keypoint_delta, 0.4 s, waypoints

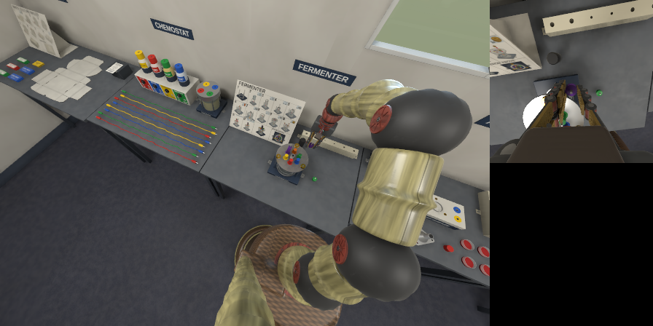R 356 754 477, 0 100 0, 85 0 -53, 23. Base. Camera 1722, 0 90 44, 100 0 0

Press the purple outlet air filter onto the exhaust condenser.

R423432488510501489490501507 B500500500
